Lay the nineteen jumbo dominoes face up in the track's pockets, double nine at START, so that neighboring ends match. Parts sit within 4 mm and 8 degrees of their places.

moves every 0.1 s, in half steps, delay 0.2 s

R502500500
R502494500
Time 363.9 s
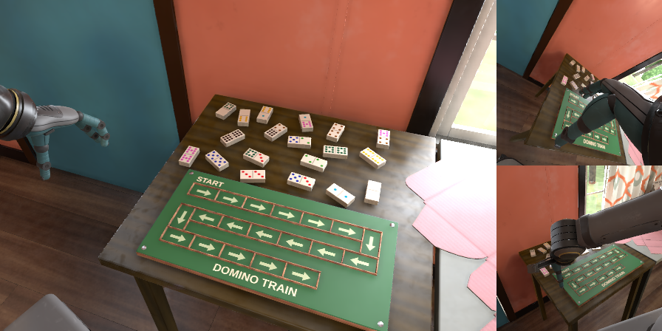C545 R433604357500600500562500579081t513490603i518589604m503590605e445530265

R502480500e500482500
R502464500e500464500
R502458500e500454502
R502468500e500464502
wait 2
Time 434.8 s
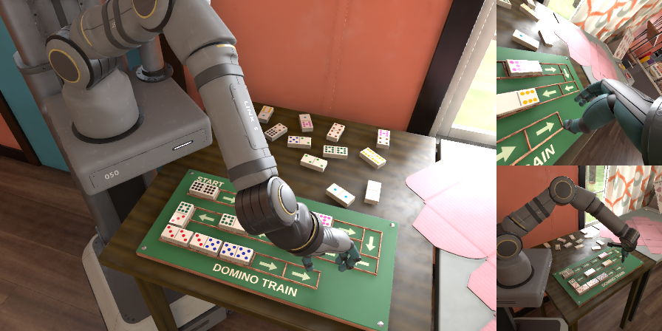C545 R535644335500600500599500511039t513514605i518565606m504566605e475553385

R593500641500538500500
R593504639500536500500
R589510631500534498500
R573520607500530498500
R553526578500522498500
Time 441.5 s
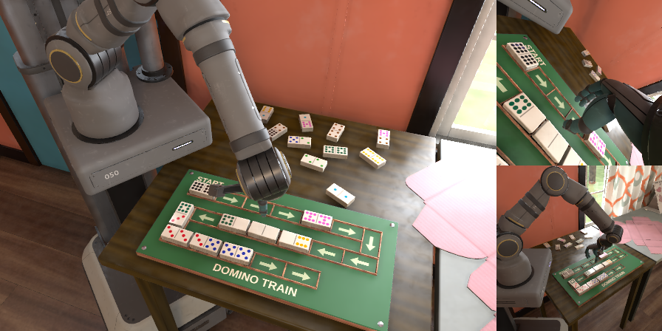C545 R510645371501600500516500599040t513513605i518566606m503565605e472546390

R519498666502430500500
R519500666502430500500
R517504662500432500500
R517510654500436500500
R513518626502448500500
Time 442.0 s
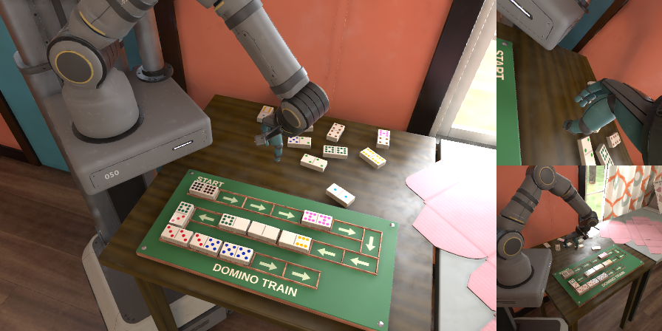C545 R514645407500600500464500593040t512513605i518566606m503565605e474544406

R509526592502462500500
R506524550502478500500
R502518522
hold
hold
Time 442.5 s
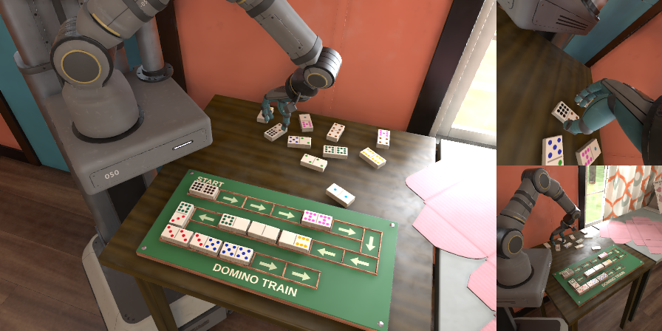C545 R517649434500600500432500574040t512513605i518566606m503565605e479550418

R500500498
hold
hold
R498514498
R498528496500498500500t500503500i500496500m500497500
R498534498t500505500i500494500m500495500
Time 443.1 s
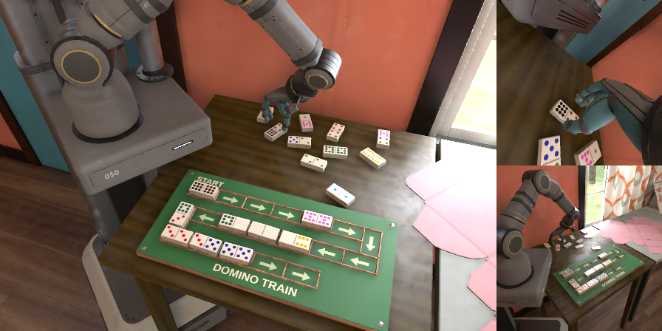C545 R517650434500600500431500573040t512513605i518566606m503565605e479551418

R500526498t500505500m500495500
R500514498t500505500i500494500m500495500
R500506498t500505500i500494500m500495500
Rt500505500i500494500m500495500
Rt500500499i500498500m500495500
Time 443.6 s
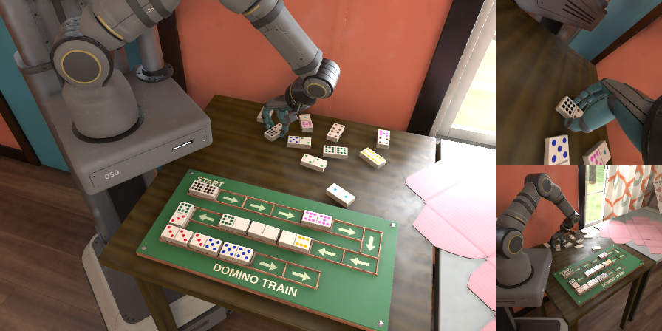C545 R517656434500600500431500572029t513518605i518560606m503560605e481555418

Rt500503499i500496499m500499499
R500498498t501509498i500494498m500498499
R500490498t501516496i499491497m500498498
R498476498m500497499
R496456496500502500500m500496499
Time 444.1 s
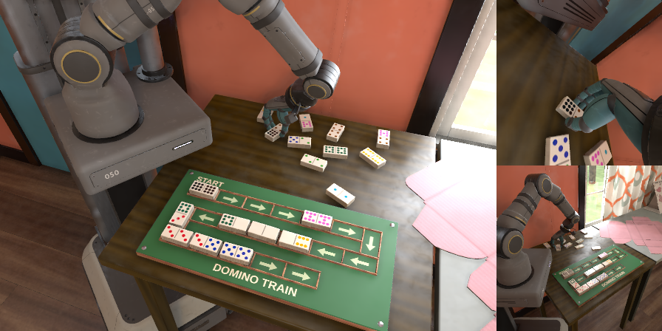C545 R517656434500600500431500572024t512519604i518556605m503557605e481555418

R494442490500506500500t502514497i500490498
R484444468500518500500i500490497
R474458442500532500500
R459478412500548500500
R449490390500560500500
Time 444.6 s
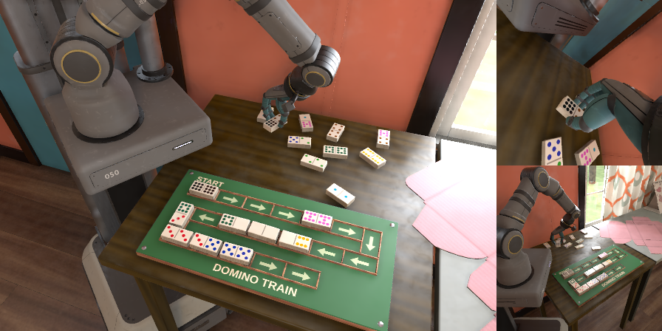C545 R516647431500600500436500576023t512520604i518556606m503557605e477549417

R443496378500568500500
R441498374500570500500
R441500374500572500500
R439500374500570500500
R441502376500570502500
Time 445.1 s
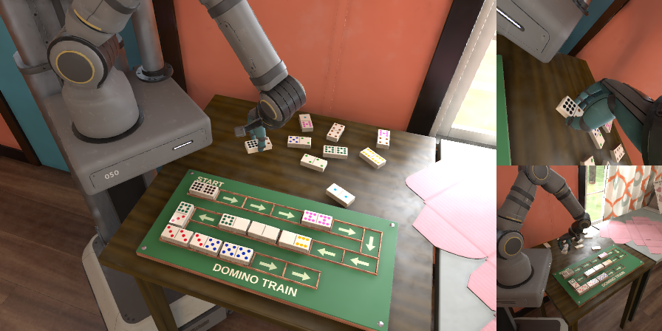C545 R504645407501600500478500598023t513520604i518556605m503557605e469539406

R445506382500566502500
R455512404500554500500
R467516428500538500500
R480514460500522500500
R490510480
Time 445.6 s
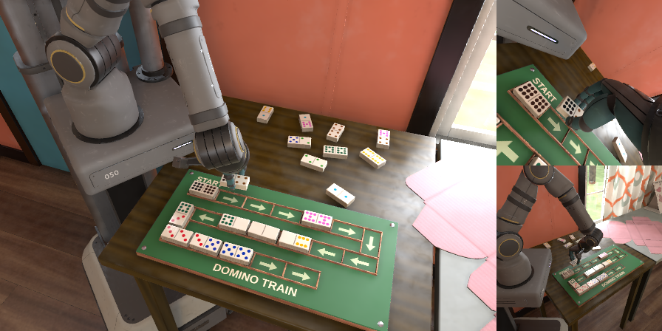C545 R493646382500600500527500596023t513520604i518556605m503556605e463536395

hold
hold
hold
R502508500
R502518502
R500520500500502500500
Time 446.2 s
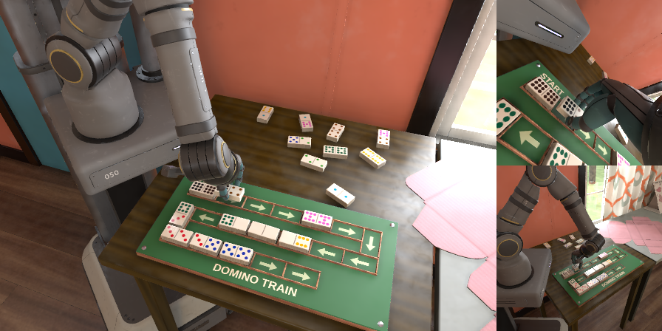C545 R491648378500600500534500594023t513520604i518556605m503556605e463538392

R500518500
R498512498
R500508500
hold
hold
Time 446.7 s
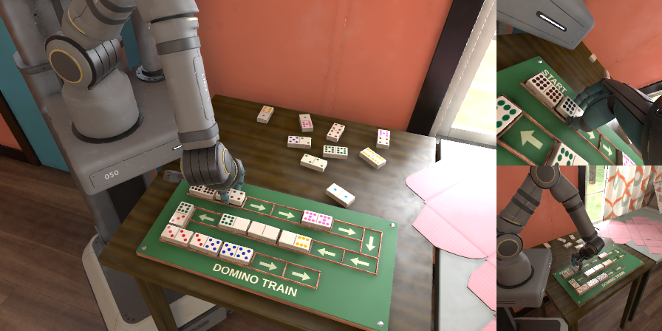C545 R491652378500600500534500594023t513520604i518556605m503556605e465540391

hold
R498500500t501511498i500493499m501497499
R498502498t500504500i500498500m500499500
Rt500499500i500501500m500501500
R500498498t500499500
R500492500t500498500i500502500m500502500
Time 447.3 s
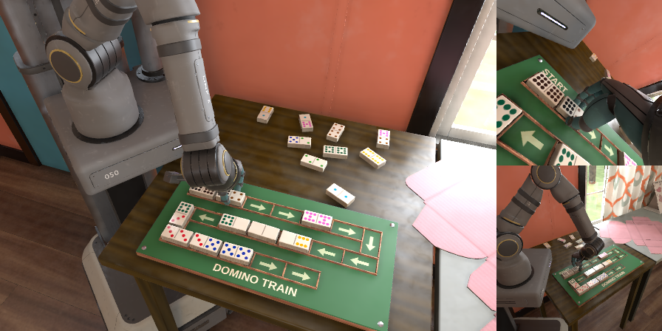C545 R491652379500600500534500594024t512520605i518556606m503557605e466540391

R500484500500498500500t500498500i500502500m500503500
R502470506500494500500t500495500i500507500m500506500
R508460514500488500500t500495500i500507500m500507500
R518462536500472500500t500497500m500505500
R530472560500454500500
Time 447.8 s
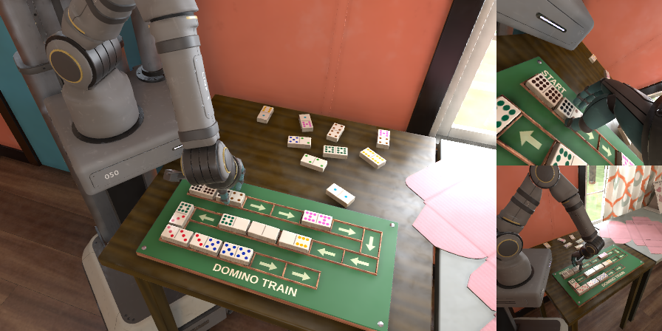C545 R491650379500600500533500594031t512517605i518560606m503560606e465539392

R541486588500438500500
R545494606500426500500
R545498618500420500500
R541498622500418500500
R537500628500420500500
